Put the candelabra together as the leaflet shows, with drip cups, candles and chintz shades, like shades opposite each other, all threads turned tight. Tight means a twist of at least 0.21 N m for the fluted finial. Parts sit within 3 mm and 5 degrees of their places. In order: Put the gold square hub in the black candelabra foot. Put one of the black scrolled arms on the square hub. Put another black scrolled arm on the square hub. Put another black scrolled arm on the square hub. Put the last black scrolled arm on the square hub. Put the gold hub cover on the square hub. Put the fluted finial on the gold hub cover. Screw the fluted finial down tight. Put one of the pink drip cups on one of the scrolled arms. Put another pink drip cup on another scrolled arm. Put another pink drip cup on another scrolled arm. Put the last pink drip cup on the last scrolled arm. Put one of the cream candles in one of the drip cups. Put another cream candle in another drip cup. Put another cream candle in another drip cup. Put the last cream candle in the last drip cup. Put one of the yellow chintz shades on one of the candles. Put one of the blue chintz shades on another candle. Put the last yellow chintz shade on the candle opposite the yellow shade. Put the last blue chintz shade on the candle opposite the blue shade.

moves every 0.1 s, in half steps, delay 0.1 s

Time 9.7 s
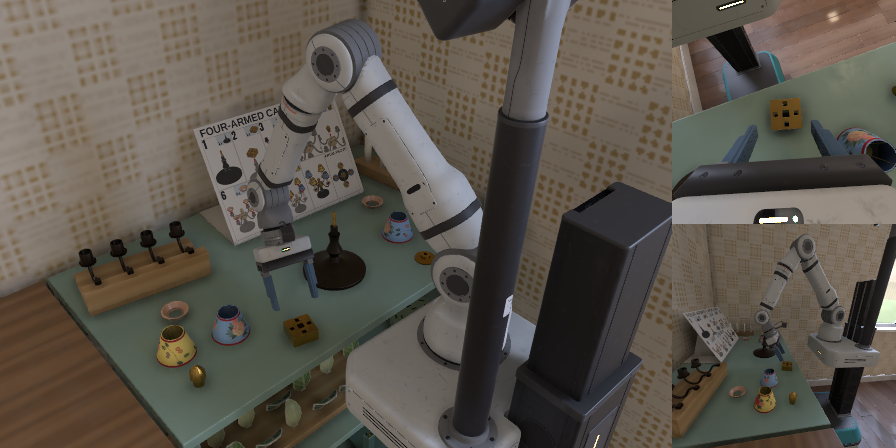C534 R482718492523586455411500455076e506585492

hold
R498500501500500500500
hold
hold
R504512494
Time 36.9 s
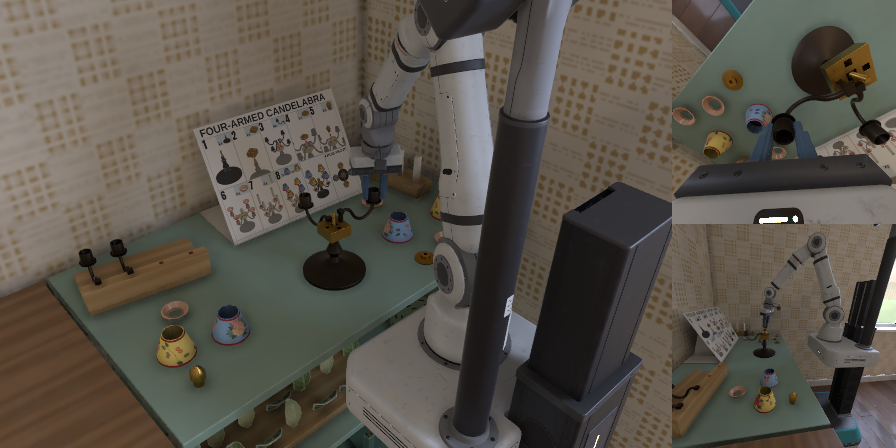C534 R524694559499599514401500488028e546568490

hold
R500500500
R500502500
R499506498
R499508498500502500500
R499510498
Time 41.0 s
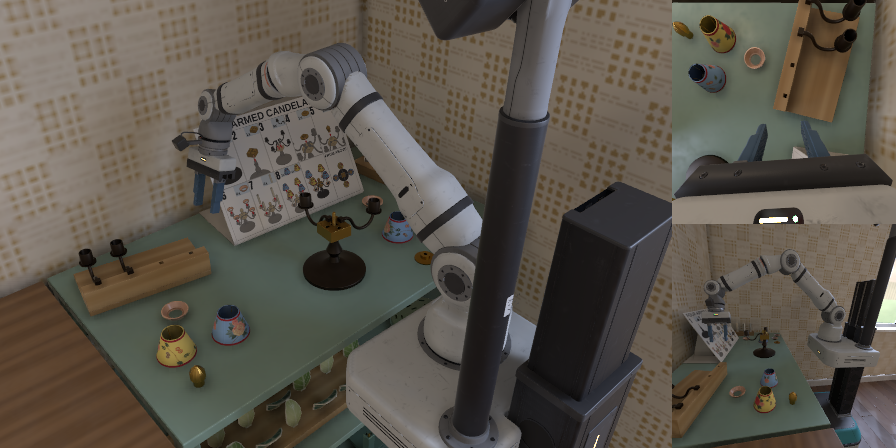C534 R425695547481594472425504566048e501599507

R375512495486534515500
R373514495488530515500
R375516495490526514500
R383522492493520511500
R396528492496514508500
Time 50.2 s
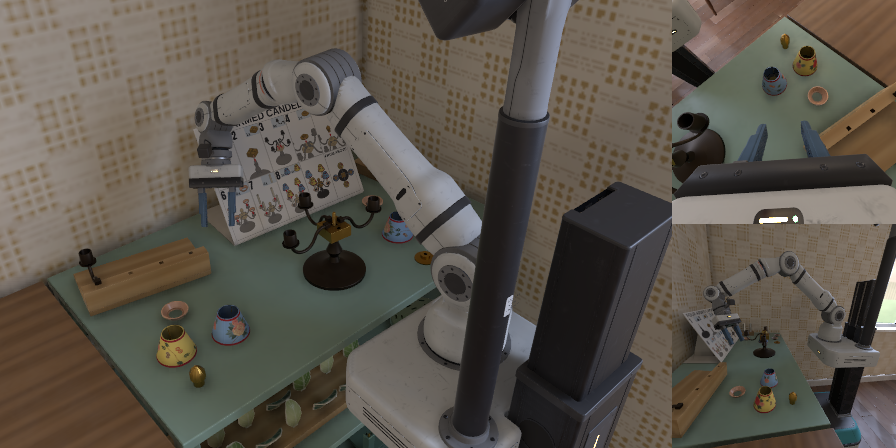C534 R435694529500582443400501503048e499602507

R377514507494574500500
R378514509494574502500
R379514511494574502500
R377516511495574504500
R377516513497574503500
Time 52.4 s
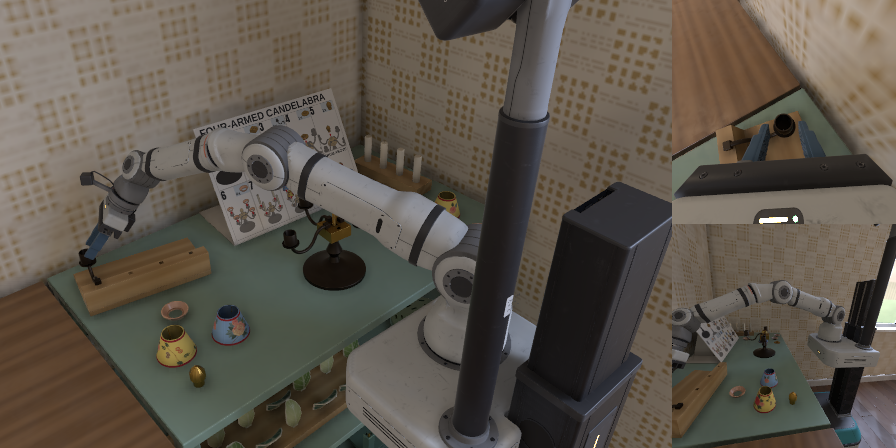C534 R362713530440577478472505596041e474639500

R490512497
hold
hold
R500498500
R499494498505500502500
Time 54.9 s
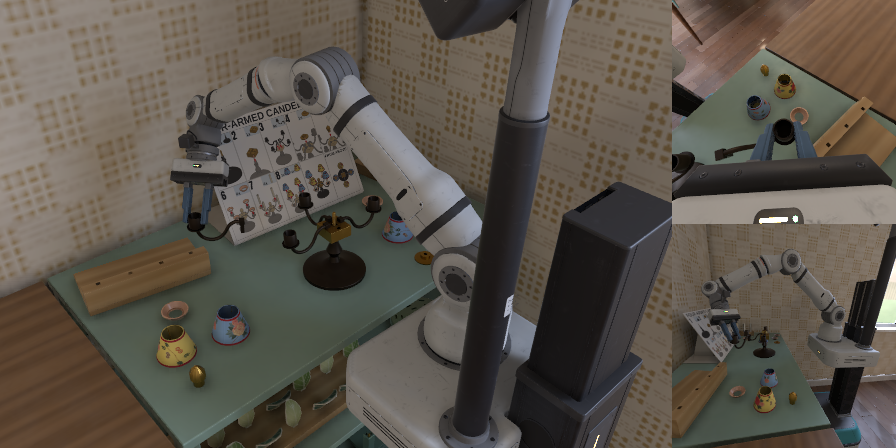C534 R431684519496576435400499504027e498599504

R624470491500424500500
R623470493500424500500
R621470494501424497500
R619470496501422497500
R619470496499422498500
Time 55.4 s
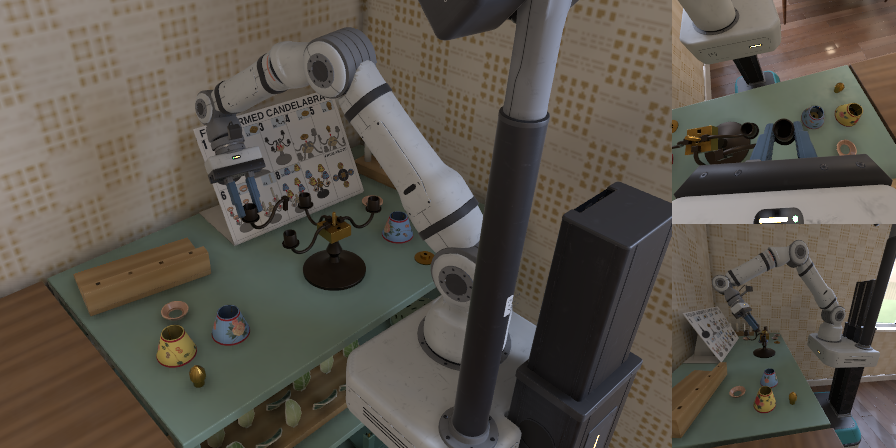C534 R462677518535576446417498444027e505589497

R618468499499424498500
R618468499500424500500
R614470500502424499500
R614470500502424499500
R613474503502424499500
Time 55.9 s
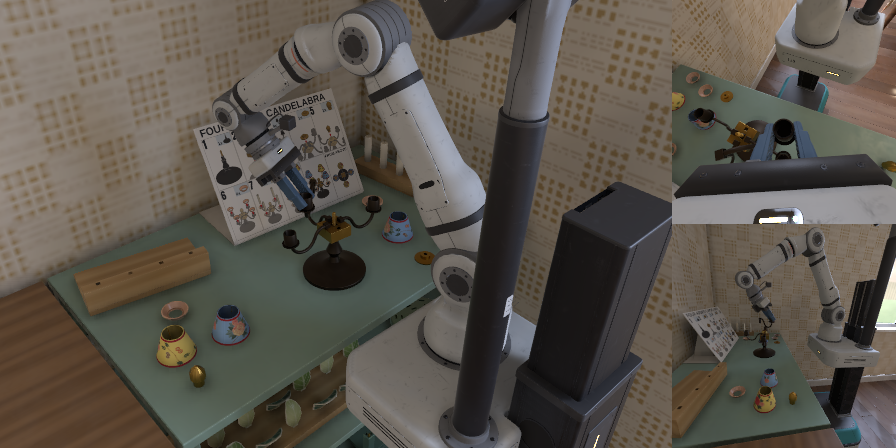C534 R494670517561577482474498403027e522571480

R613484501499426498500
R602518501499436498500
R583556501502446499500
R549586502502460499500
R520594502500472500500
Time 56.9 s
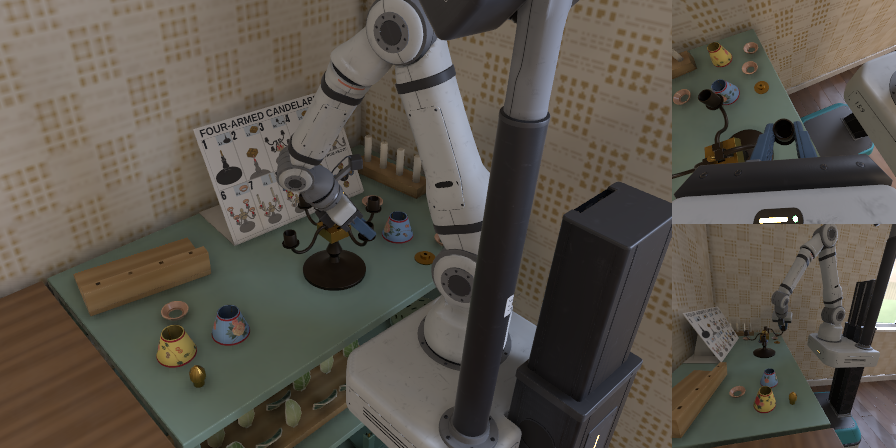C534 R520689518560577522537498407027e528567474

hold
hold
R499502503
R499506503
R499508503
R500508500
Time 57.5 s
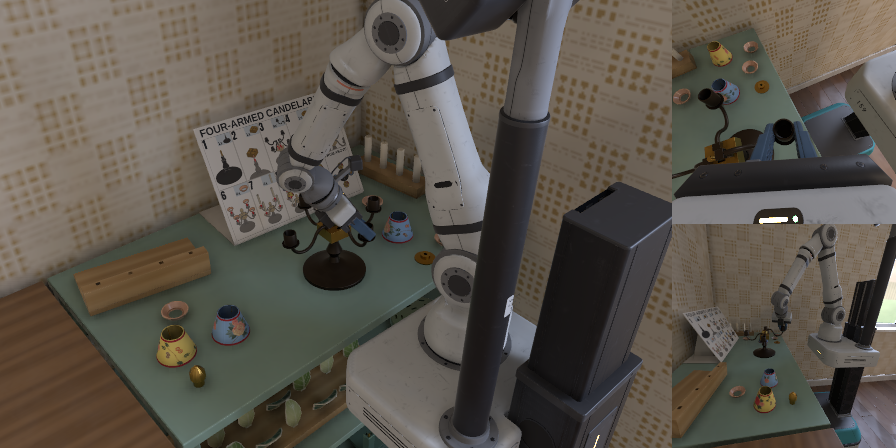C534 R520689518560577522537498407027e528568475

R500506500
R500506500
hold
hold
hold
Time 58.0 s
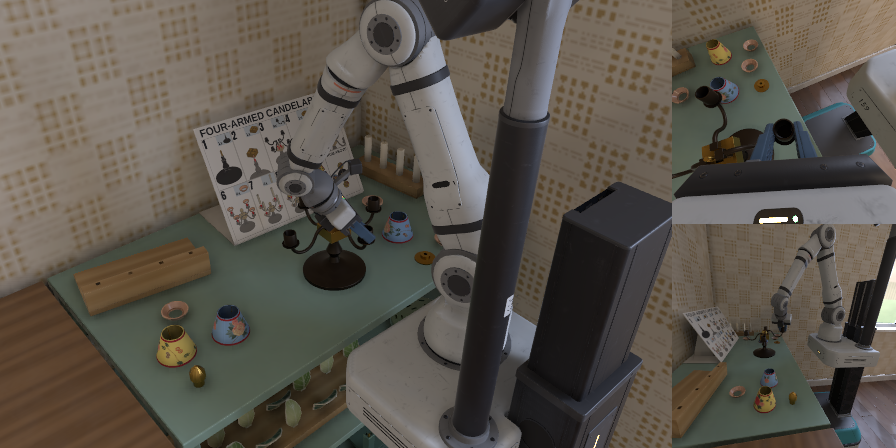C534 R519691518560577522537498407027e526568476

R500500500
R500502500
R500504500
R500506500
R499510498
R499512498
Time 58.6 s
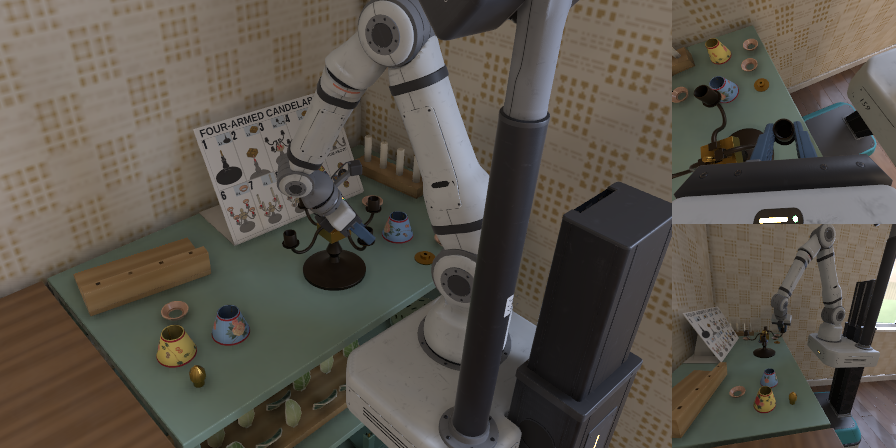C534 R519692518560577522537498407027e526569476

R497512499500502500500
R497510499
R500510500
R500512500
R500510500
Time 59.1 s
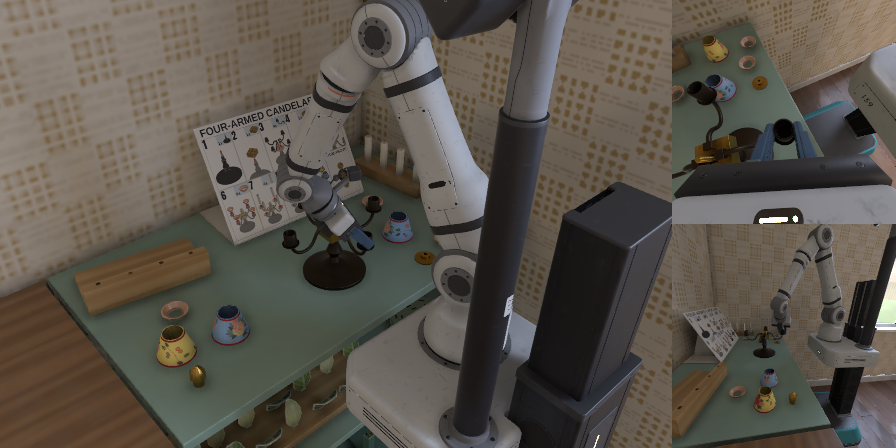C534 R519696518561577521536497407027e523571478

R500506500
hold
hold
hold
R500500500500500500510
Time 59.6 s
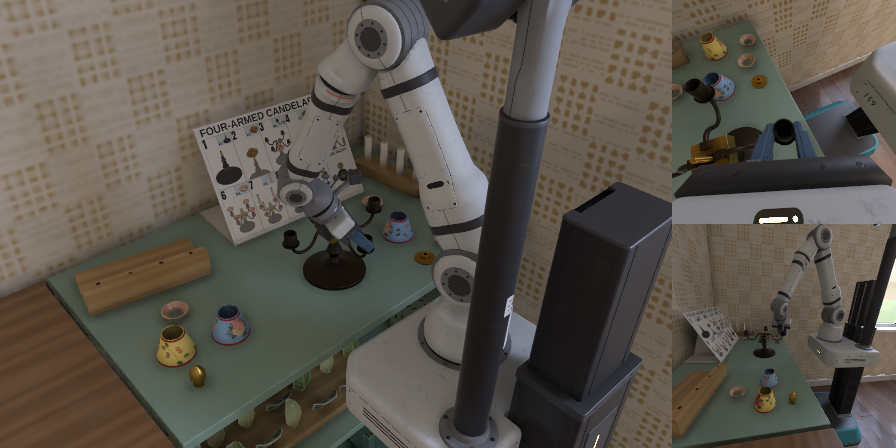C534 R519697518560577522536498407027e522571479

R500500500500500500514
hold
hold
hold
R497496499
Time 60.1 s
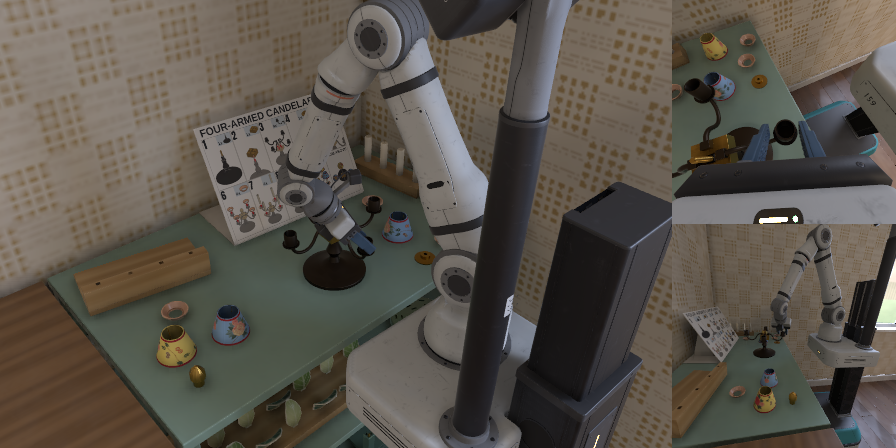C534 R519697518560577522536498407041e522571479

R485480495
R476460491
R493444505499510504500
R526442525499524509503
R555464542497542516500
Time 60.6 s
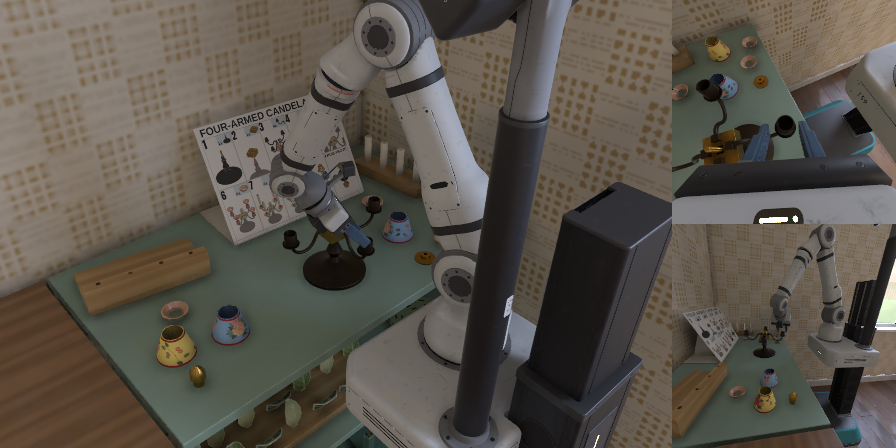C534 R516690517560577521535498406041e526569475

R565492545496556520500
R565512545498564524500
R563518546502564523500
R560518545504564524500
R558518545508564523500
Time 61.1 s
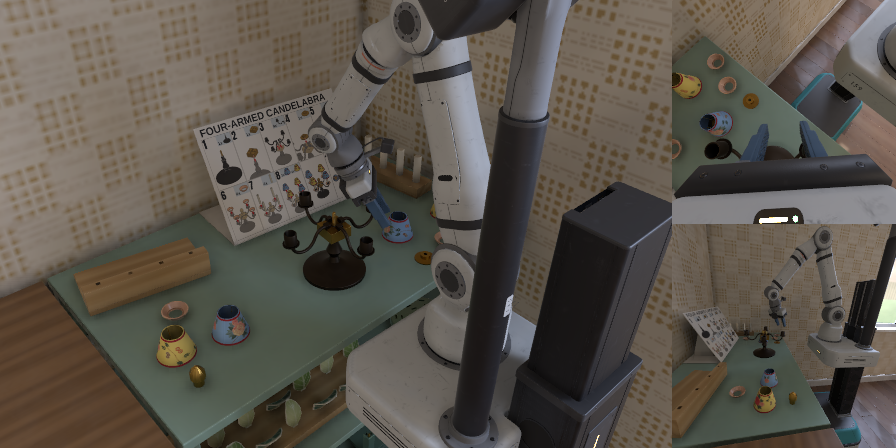C534 R531688528549587493489498401044e539567482

R559516547510564522500
R559516547514564521500
R557520548515564520500
R555526549517564517500
R553538547518564515500
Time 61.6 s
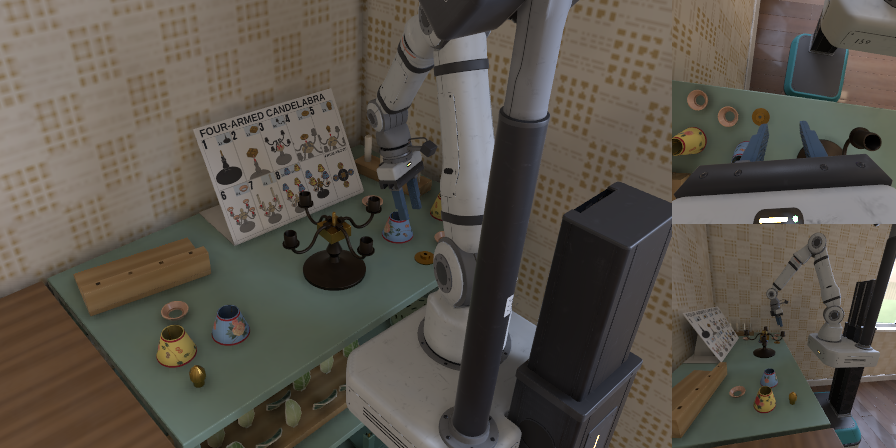C534 R547693541520596481433499425044e551568492

R547550543522564514500
R537564534523564511500
R526574527524562509500
R515586518521554505500
R505588509517544505500
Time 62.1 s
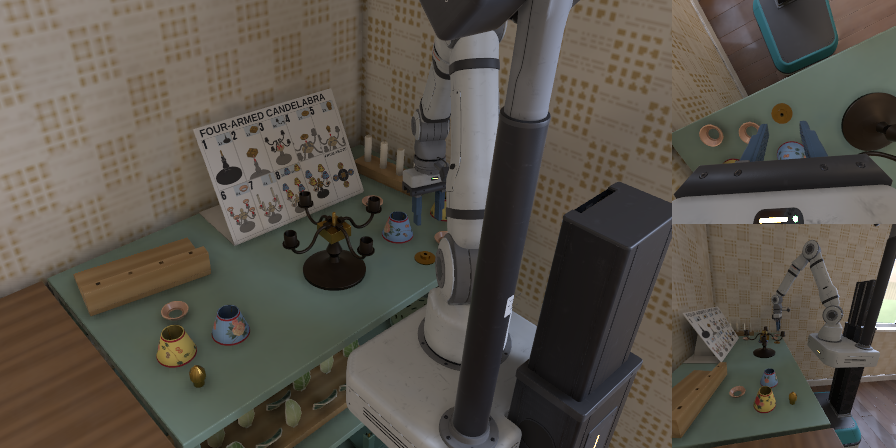C534 R556708550502600493404500472044e558574503

R501572504511526502500
R500550500506512500500
R500526500
hold
hold
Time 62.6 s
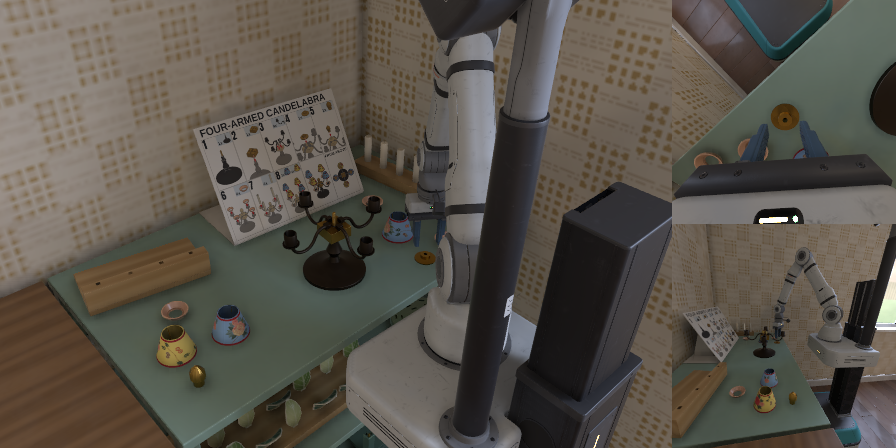C534 R556722551500600500401500488044e558579511

hold
hold
R496520501498500501493
R496542501498502501500
R496552501
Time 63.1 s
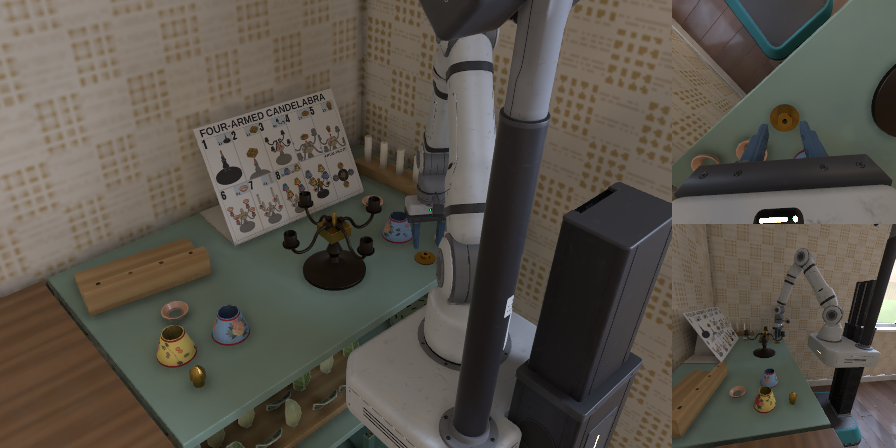C534 R556726551500600499401500488039e557581515

R498542501
R499524498
hold
hold
R500498500500500500481
hold
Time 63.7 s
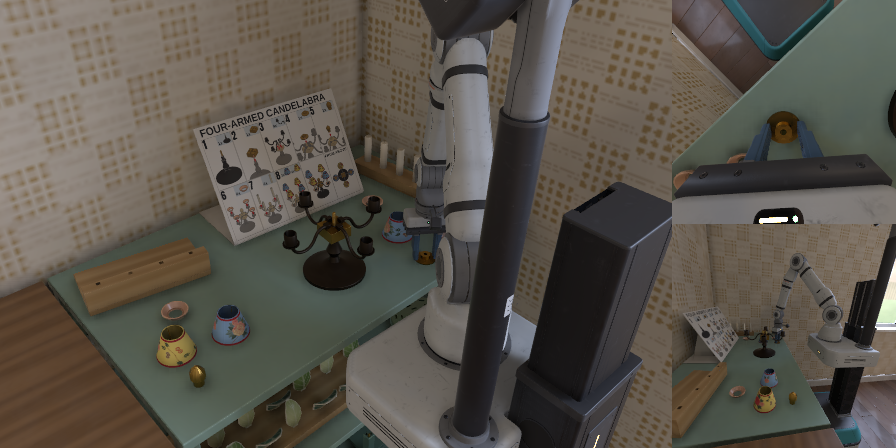C534 R556732551500600499401500489037e557585519

hold
hold
hold
hold
R500496500
R500478500
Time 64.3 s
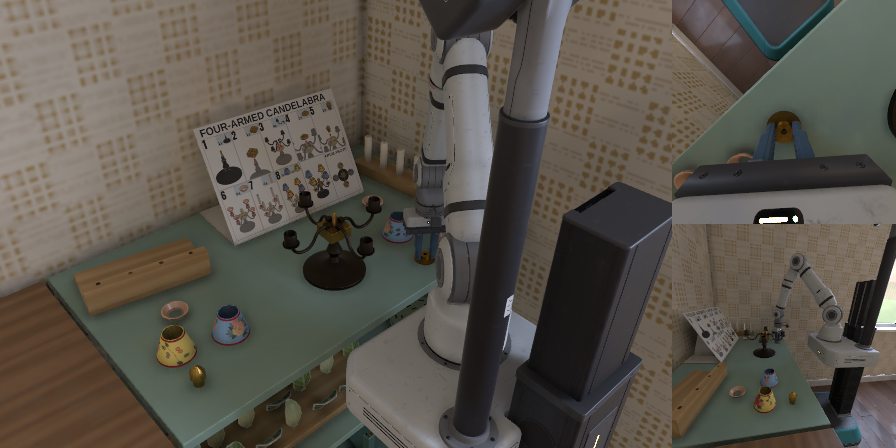C534 R556731551500600499401500489023e557585519

R500452500
R501422502500496500500
R501402502500494500500
R501390502500490500500
R500388500500488500500
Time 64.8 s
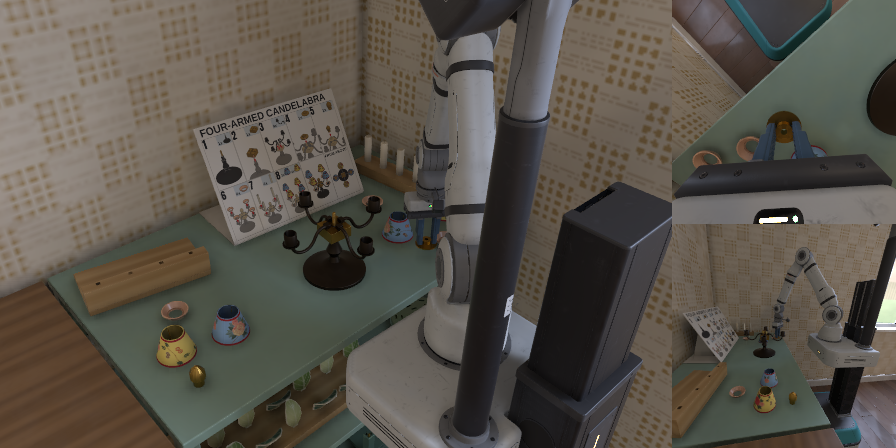C534 R556718552500600499401500487023e557577508

R491388499500486500500
R478392497500486500500
R451408492498486501500
R425428486498486501500
R403454483500484500500
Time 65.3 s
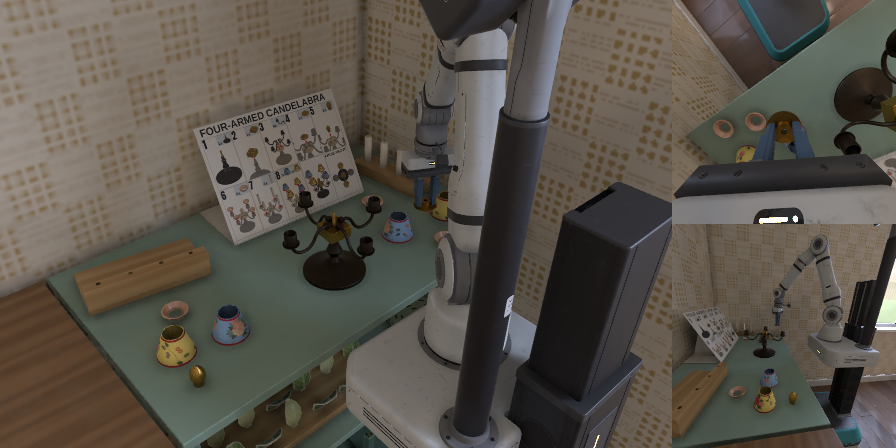C534 R551691551500600499403500475023e557566486

R393474480501484502500
R389488479501486502500
R389492479499486503500
R389492479498486501500
R390496481499488503500
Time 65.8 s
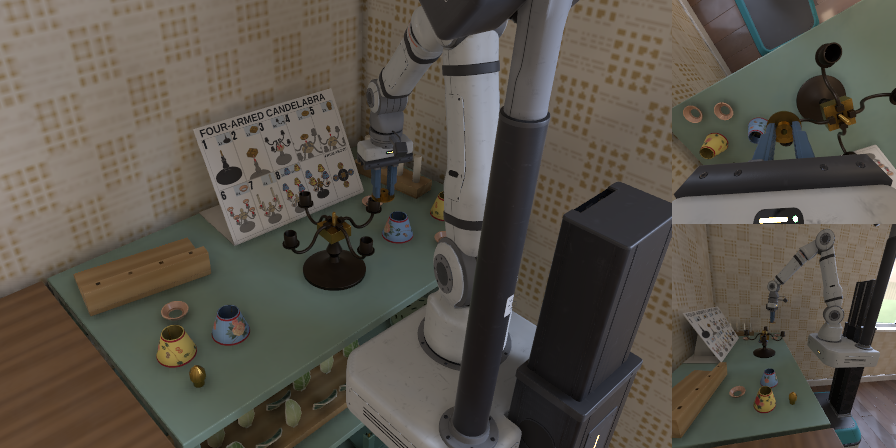C534 R523684545500600499408500462023e548564480

R396506481501490502500
R407516484501494502500
R438524488500496500500
R466528495
R489520498
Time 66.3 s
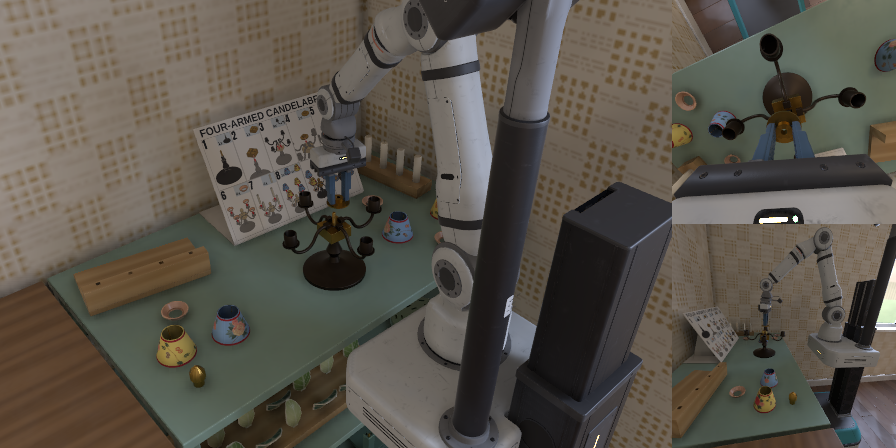C534 R502686541500600499410500456023e540567483

hold
R500500500
hold
hold
R501502497
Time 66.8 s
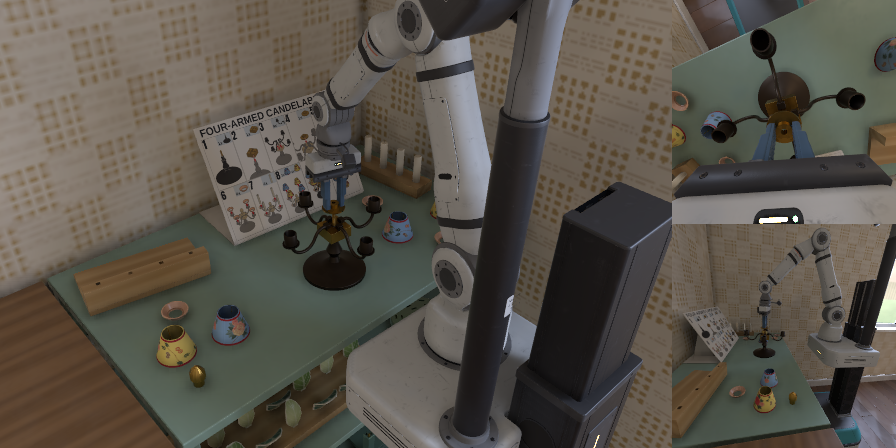C534 R501688541500600499410500456023e539567484

R502504495
R502508495
R501510497
R500510500
R500510500
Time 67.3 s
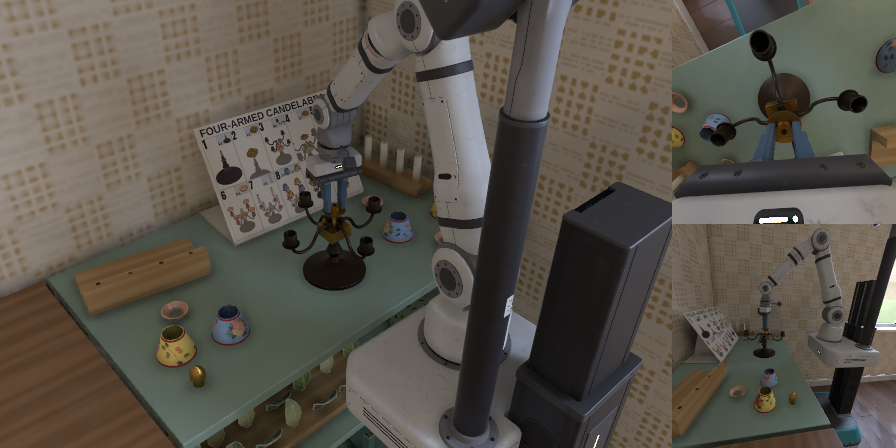C534 R501690540500600499410500456023e539567484

R500510500
R500510500
R500510500
R500510500
R500510500
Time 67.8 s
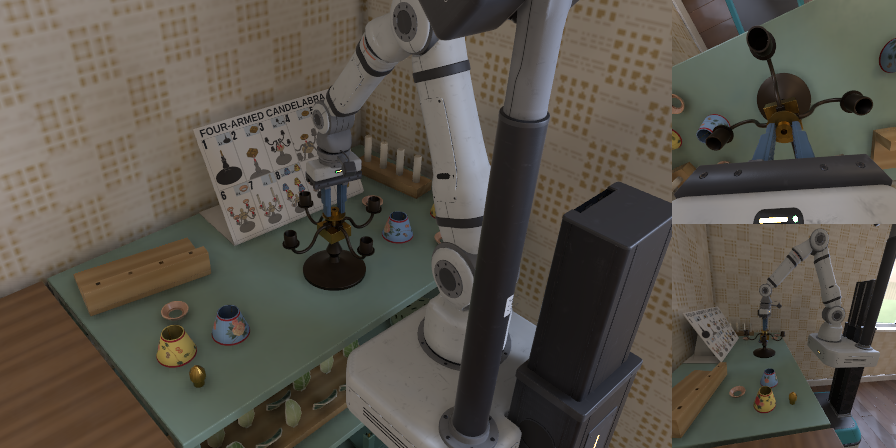C534 R501693540500600499410500456023e538568486

R500510500
R500510500
R500512500
R500512500
R500510500
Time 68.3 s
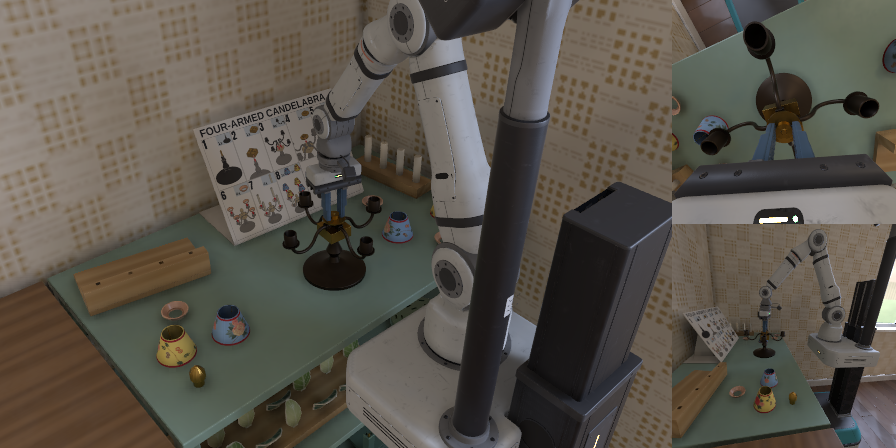C534 R501695540500600499410500456023e537569487

R500506500
hold
R500500500
hold
hold
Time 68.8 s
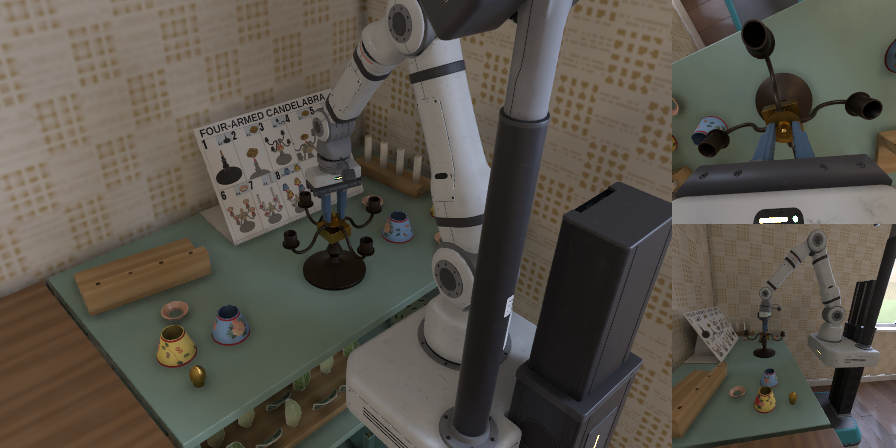C534 R501696540500600499410500456023e536569488

hold
hold
hold
R500500500500500500510
R502500499500500500514
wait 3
R500496500
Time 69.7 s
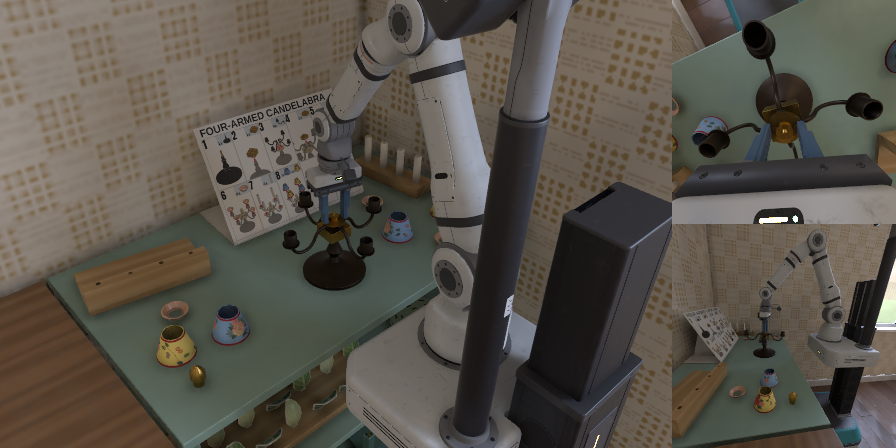C534 R501696540500600499410500456037e536569488

R500478500
R497456497500500500513
R482438479500496500500
R465436455500490500500
R446462430500480500500
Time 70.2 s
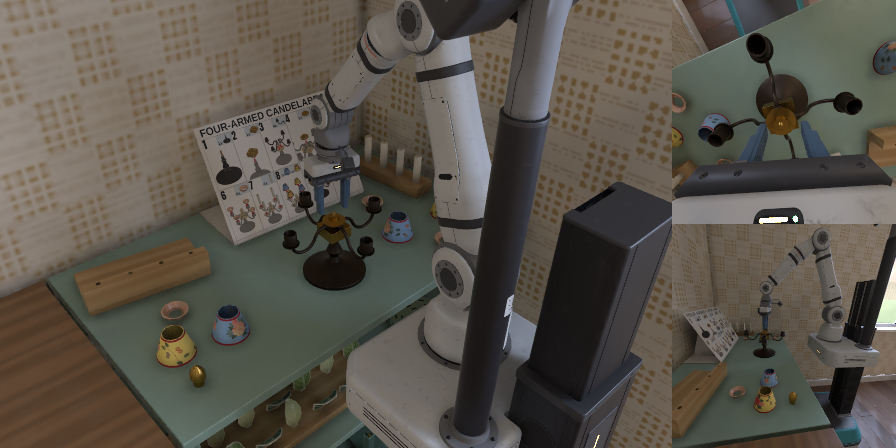C534 R498686536500600499412500453050e540566480

R436492414500472500500
R429516406498464501500
R427522407499458503500
R428524404499456503500
R427524407500456500500
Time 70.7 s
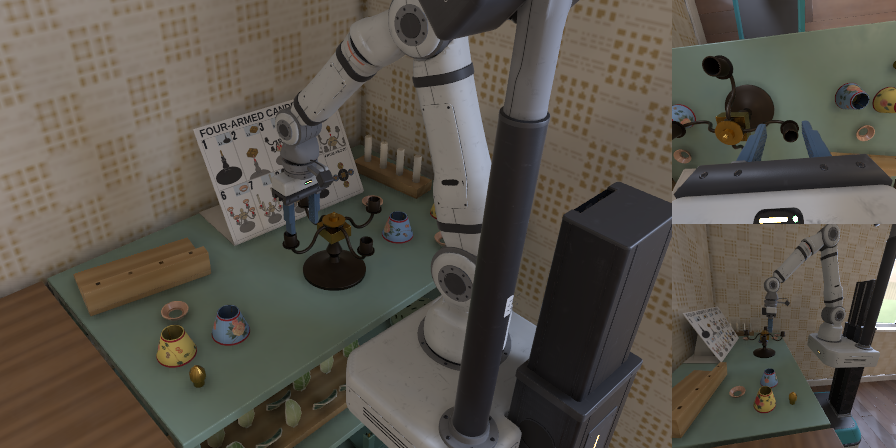C534 R482688514500600499430499429050e535565472

R427524405500456500500
R427526405498454501500
R427526405499454503500
R427524407499454503500
R427524407499456503500
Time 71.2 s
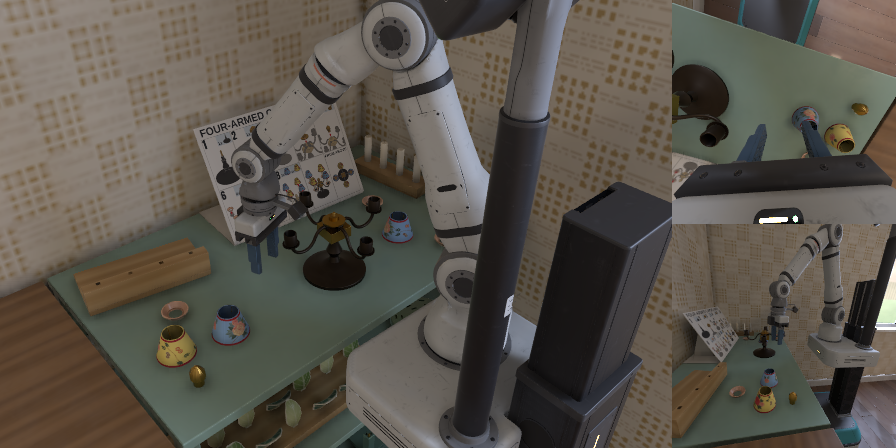C534 R466693493500600500459500409050e526567468

R427524407498456501500
R427526405500454500500
R427526405500454500500
R429530406499458503500
R431538412499462503500
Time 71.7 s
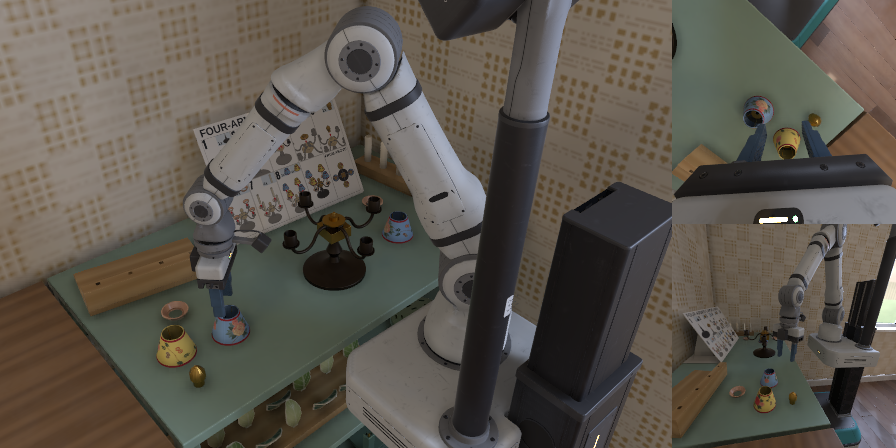C534 R446700467500600500500500400050e510573459

R442556425498470501500
R454568440498478501500
R471566466498488501500
R487550486
R497528497
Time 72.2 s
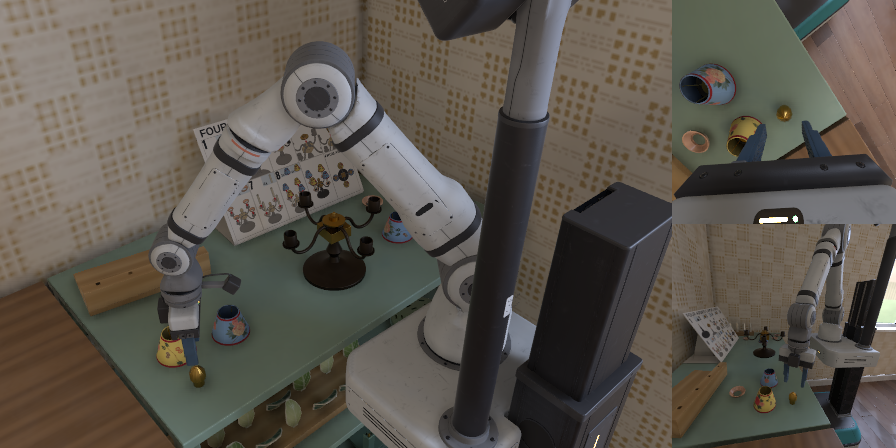C534 R437714454500600499516499401050e496583454

hold
hold
hold
hold
R501518502
R503538501502498499493
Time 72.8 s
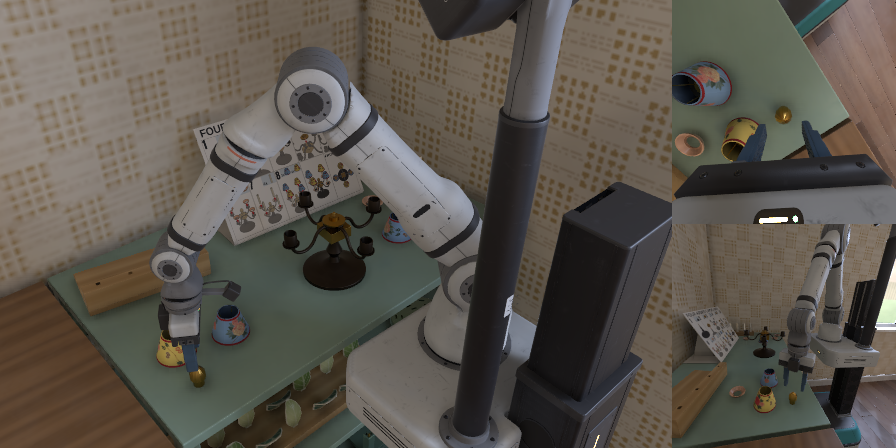C534 R437715454500600499516499401050e495584454

R503558501
R500562500
R502554499
R500538500
R500520500
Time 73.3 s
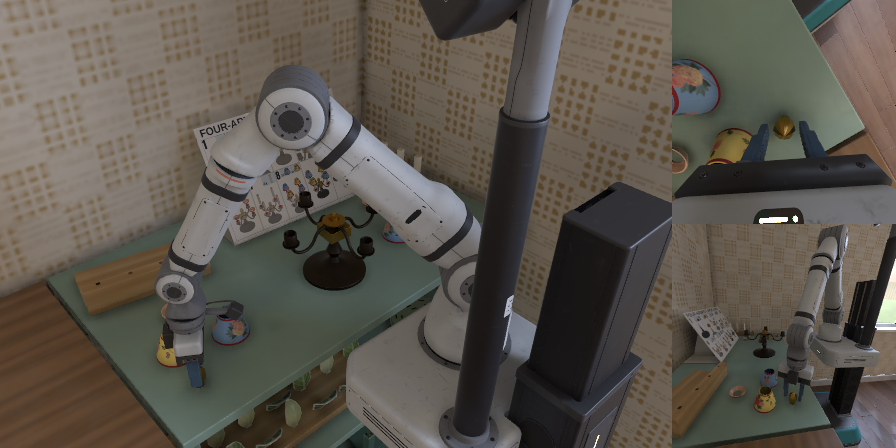C534 R437729454500600500517500401043e486592454

hold
hold
R502498499500500500460
R502498499500500500460
R500500500500500500460
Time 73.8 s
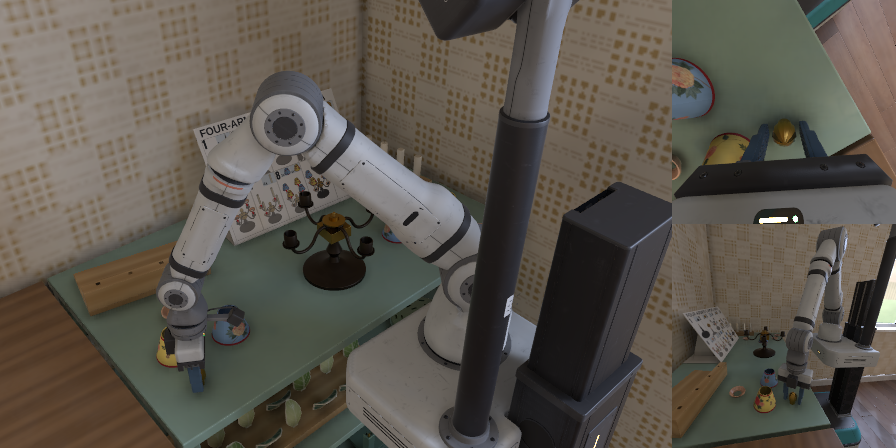C534 R437730454500600500517500401041e486592454

R500500500500500500460
hold
hold
R500496500
R503474503
R508450510500502500500
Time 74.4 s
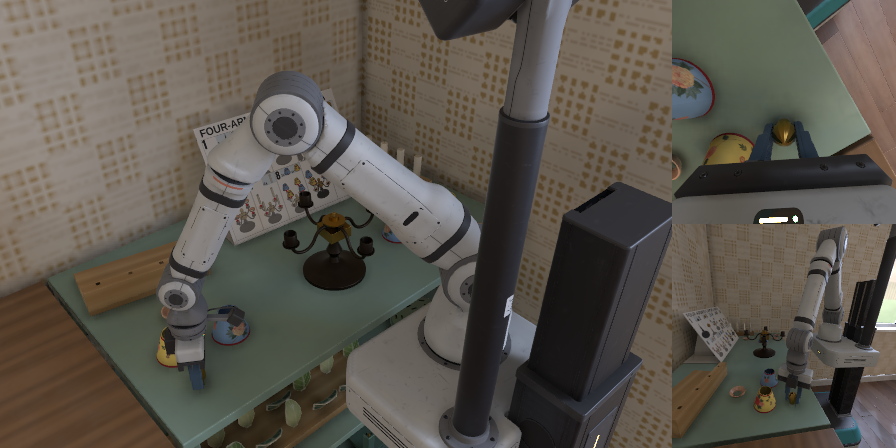C534 R437730454500600500517500401029e487591454

R524428532500506500500
R540422554500510500500
R555428572500514500500
R562440582500518500500
R568450586500522500500
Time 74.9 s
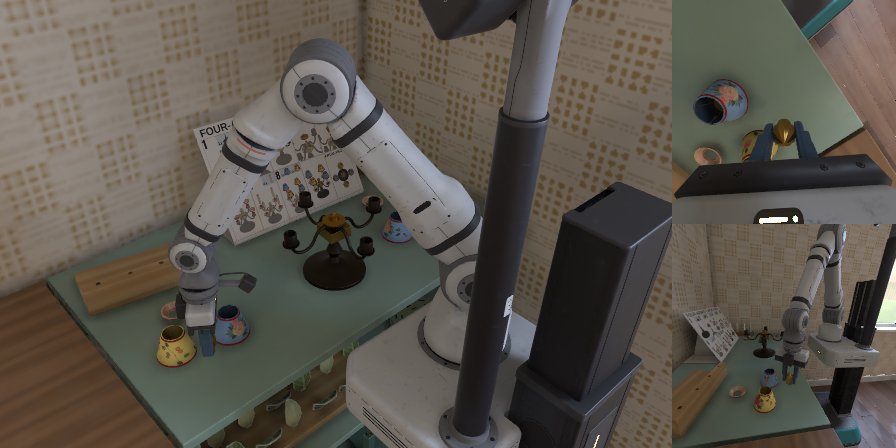C534 R444715464500600499511500401029e499581459

R569452588500524500500
R570454590502524499500
R568454591502522499500
R568454591501522497500
R569452588501524497500
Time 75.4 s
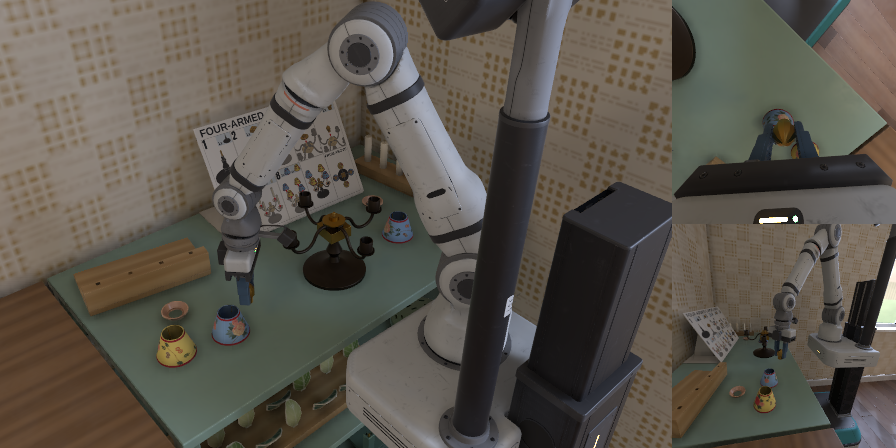C534 R461703486499600499491499400029e516571467

R569454588502524499500
R570454590500524500500
R568454591500524500500
R566452591502524499500
R568452591501524497500
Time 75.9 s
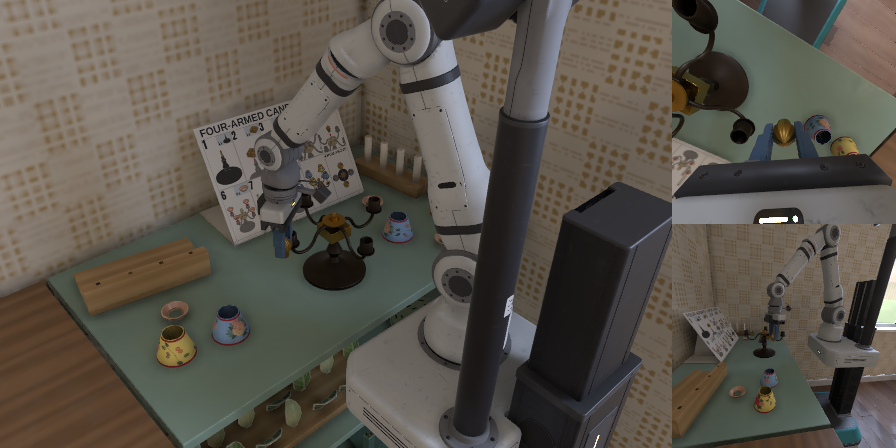C534 R479691510499600499469499405029e534565472

R570454590501524497500
R570456592501522497500
R568462591502520499500
R563490584500514500500
R553520573500510500500
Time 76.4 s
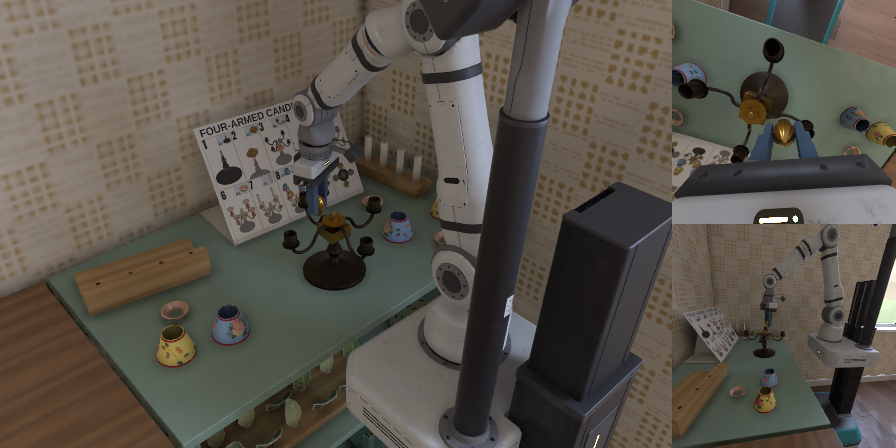C534 R496680532499600500452499412029e542564476

R533538546
R514536523
R503524503502502499500
hold
hold
